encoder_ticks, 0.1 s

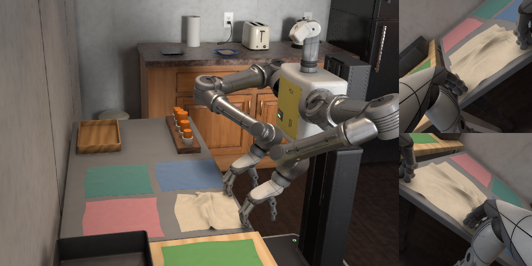R joints 94 -2 -84 99 -123 96 -59, 365 207 19, -5 0 -100, 100 0 -5, 81, tips 11 3 134, 25 99 136, 6 100 136, -12 99 131. L joints 41 111 -69 140 -136 38 -109, 366 398 19, -5 0 -100, -100 1 5, 80, tips 11 -3 134, 25 -99 136, 7 -99 135, -11 -99 132. Torso joints 634. Base. Camera 862 1627 853, -21 -90 -38, -98 22 3
3123,2025,1092,3179,647,3146,1377,81,11,3,134,25,99,136,6,100,136,-12,99,131,2519,3310,1264,3635,503,2485,804,80,11,-3,134,25,-99,136,7,-99,135,-11,-99,132,634,0,0,2048

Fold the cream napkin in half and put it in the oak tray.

3121,2021,1092,3183,650,3148,1383,79,11,3,134,25,99,136,6,97,136,-12,99,131,2515,3315,1261,3641,500,2483,807,78,10,-3,134,25,-99,136,7,-95,135,-11,-99,132,633,0,0,2048
